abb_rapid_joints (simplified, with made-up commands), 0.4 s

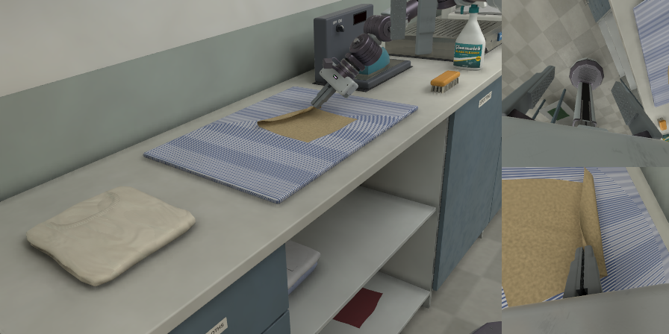R joints 93 84 -117 103 -22 -15 -121, 551 -496 923, 71 1 -70, 47 -76 45, 1. L joints 148 13 -132 84 -75 57 148, 503 150 1250, 0 0 -100, 0 -100 0, 104. Torso joints 737. Camera 791 920 1423, -2 -90 -43, -99 7 -8
T_ROB_R: MoveAbsJ [93.3,84.1,-116.6,103.2,-22.1,-15.5,-121.4], v10, fine, tool0;
T_ROB_R: g_MoveTo 1.4;
T_ROB_L: MoveAbsJ [147.8,12.6,-132.0,84.3,-75.1,57.4,147.6], v10, fine, tool0;
T_ROB_L: g_MoveTo 104.0;
Set_torso [737.2];

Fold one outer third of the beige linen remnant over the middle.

T_ROB_R: MoveAbsJ [90.7,88.8,-117.8,109.6,-16.2,-20.6,-134.3], v80, fine, tool0;
T_ROB_R: g_MoveTo 0.0;
T_ROB_L: MoveAbsJ [147.7,12.6,-132.1,84.2,-75.1,57.4,147.5], v10, fine, tool0;
